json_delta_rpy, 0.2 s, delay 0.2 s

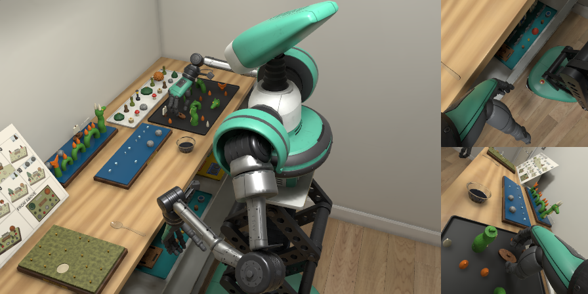R 492 -331 41, 2 5 -100, 42 90 5, 34, tips 15 22 125, 23 71 126, 6 71 125, -10 40 66, -21 39 60. L 181 268 -28, -61 10 -78, -74 26 61, 96, tips 15 12 123, 21 -106 124, 4 -106 125, -13 -107 122, -28 -104 102. Base. Camera -190 1032 1035, 27 -74 -62, -94 -35 1

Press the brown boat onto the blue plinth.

{"right": {"position": {"x": 0.2, "y": -0.4, "z": -8.7}, "rotation": {"roll": -0.2, "pitch": 0.1, "yaw": -0.2}, "grip": 0.36}}
